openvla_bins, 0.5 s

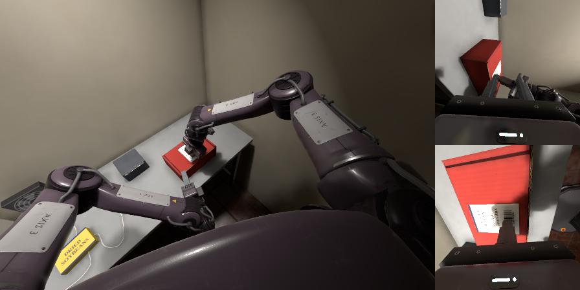R -126 49 759, -23 48 84, 69 69 -20, 0. L -133 134 625, -40 -62 67, -9 -70 -71, 40. Base. Camera 739, 0 -59 -81

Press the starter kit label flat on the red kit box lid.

132 108 110 128 127 129 35 128 128 128 128 128 128 93 128 128 128
